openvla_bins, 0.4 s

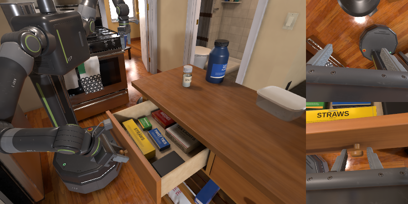R -114 191 603, 55 43 72, 55 46 -70, 44. L -184 -396 1135, 2 83 56, -19 55 -81, 110. Camera 528, -2 -83 -56

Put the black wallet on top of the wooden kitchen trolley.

125 121 123 128 128 128 101 128 128 128 128 128 128 255
